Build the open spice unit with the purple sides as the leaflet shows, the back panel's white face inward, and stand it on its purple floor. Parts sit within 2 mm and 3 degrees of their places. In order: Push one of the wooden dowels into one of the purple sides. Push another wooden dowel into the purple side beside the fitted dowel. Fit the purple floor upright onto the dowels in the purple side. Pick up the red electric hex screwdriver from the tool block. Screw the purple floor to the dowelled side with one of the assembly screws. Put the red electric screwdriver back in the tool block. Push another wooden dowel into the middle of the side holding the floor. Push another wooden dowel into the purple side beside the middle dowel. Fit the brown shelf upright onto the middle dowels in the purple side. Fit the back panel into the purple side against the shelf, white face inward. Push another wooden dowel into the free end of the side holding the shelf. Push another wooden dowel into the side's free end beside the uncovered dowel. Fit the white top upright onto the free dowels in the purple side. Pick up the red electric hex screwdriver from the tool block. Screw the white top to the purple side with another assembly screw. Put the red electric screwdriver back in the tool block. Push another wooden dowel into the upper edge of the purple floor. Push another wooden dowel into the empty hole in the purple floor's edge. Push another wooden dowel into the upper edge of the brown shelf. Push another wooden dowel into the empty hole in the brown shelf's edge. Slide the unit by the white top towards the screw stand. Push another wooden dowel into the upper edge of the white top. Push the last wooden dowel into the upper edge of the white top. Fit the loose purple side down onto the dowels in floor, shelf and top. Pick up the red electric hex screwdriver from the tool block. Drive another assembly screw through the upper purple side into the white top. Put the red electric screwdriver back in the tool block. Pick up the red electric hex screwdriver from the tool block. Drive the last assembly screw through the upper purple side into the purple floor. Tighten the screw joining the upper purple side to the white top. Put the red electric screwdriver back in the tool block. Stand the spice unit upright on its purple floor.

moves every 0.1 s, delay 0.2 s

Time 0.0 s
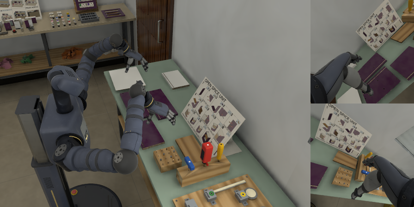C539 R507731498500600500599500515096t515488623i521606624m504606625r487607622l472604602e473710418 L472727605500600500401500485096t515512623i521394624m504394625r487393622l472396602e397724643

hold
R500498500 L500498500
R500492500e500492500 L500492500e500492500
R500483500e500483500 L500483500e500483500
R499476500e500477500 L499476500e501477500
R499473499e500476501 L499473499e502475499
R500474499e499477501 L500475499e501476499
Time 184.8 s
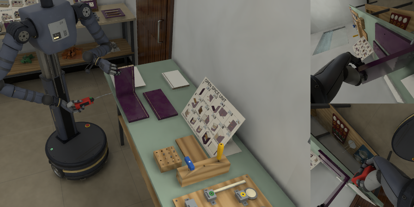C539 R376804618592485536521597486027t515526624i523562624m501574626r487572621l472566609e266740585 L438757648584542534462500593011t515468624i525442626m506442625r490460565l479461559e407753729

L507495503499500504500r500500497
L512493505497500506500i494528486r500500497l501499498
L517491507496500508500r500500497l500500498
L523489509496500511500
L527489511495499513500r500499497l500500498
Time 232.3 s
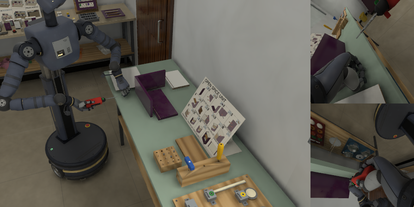C539 R398796609593500536489595528027t515526624i523562624m501574626r488571620l472566609e280761567 L445810652519598507461501592000t517464606i519445607m506456573r491460566l479461559e421766751

L499500502t500498499m500500497
L499497502m500500497r499500497l500500498
L500494501t500497499m500500497l500499498
L500492500t500498499r500499498l500499499
L500491500t500498500i500501500r500498499l500499500
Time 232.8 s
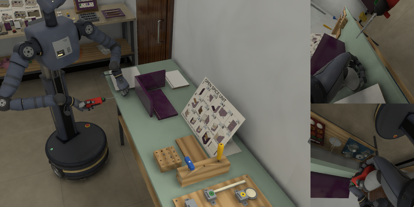C539 R398796609593500536489595528027t515526624i523562624m501574626r488571620l472566609e280761567 L444810652519598508461500592000t518463606i519446607m506456568r491460561l479461554e421765751

L500492500m500500501r500498500
L500495500i500501499l500500501
Li500502499r500500501
hold
hold
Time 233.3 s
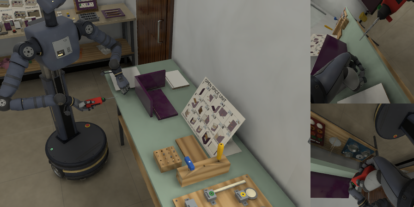C539 R398796609593500536489595528027t515526624i523562624m501574626r488571620l472566609e280761567 L445806652519598508461500592000t517463606i519446608m507456567r490458559l478460554e422764751

L501496501
L502492502
L503490502
L503491502
L504491502498500499500
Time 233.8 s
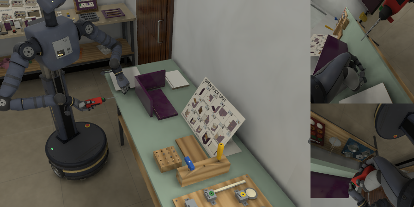C539 R398796609593500536489595528027t515526624i523562624m501574626r488571620l472566609e280761567 L445804652519598508461500592000t517463606i519446608m507456567r490459560l478460554e423764751

L504491501496500498500
L503492501493500497500
L503493502491500496500
L504493502489500495500
L503494501487500495500
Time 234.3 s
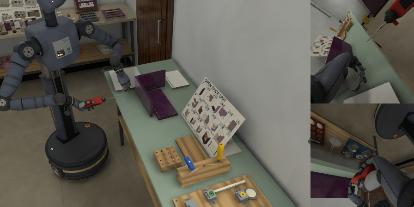C539 R398796609593500536489595528027t515526624i523562624m501574626r488571620l472566609e280761566 L447800653521598502461507592000t517463606i519446608m507456567r490459560l478460554e423761754

L503496501487500495500
L503496501487500495500
L503496501487500495500
L503496501487500495500
L503496501488500494500
